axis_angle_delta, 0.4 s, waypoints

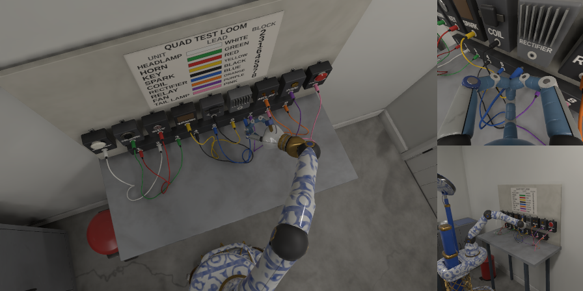R 629 -217 187, 72 55 -42, 33 -80 -50, 0, tips 0 -8 134, 5 3 131, -7 5 134. Base. Camera 260 15 1225, 30 -10 -95, -30 -95 0

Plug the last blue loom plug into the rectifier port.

position: 2.6 0.2 -0.4; rotation: 0.56 -0.72 0.40 0.9; gripper: 1.6; thumb: 0.0 1.8 -1.6; index: -2.1 -1.2 -2.0; middle: 2.4 -1.5 -2.5
base: 0.0 0.0 0.0
